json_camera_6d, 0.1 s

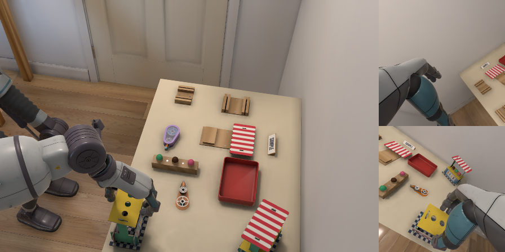R -157 196 1081, -21 60 77, 96 26 6, 69, tips 21 13 153, 30 102 155, 5 101 154. L 72 -527 1282, -2 65 76, -97 -21 15, 119, tips 22 14 152, 30 -130 154, 6 -130 154. Base. Camera 1885, 2 -65 -76
{"right": {"position": [-0.157, 0.196, 1.081], "rotation": [0.169, -0.754, 0.634, 0.963, 0.263, 0.057], "gripper": 0.069, "thumb": [0.021, 0.013, 0.153], "index": [0.030, 0.102, 0.155], "middle": [0.005, 0.101, 0.154]}, "left": {"position": [0.072, -0.527, 1.282], "rotation": [-0.254, 0.729, -0.636, -0.967, -0.206, 0.150], "gripper": 0.119, "thumb": [0.022, 0.014, 0.152], "index": [0.030, -0.130, 0.154], "middle": [0.006, -0.130, 0.154]}, "base": [0.000, 0.000, 0.000]}

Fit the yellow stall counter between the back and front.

{"right": {"position": [-0.162, 0.195, 1.081], "rotation": [0.169, -0.752, 0.637, 0.959, 0.274, 0.069], "gripper": 0.054, "thumb": [0.021, 0.016, 0.153], "index": [0.030, 0.101, 0.155], "middle": [0.006, 0.100, 0.155]}, "left": {"position": [0.070, -0.529, 1.281], "rotation": [-0.254, 0.728, -0.637, -0.967, -0.205, 0.150], "gripper": 0.119, "thumb": [0.022, 0.014, 0.152], "index": [0.030, -0.130, 0.154], "middle": [0.006, -0.130, 0.154]}, "base": [0.000, 0.000, 0.000]}
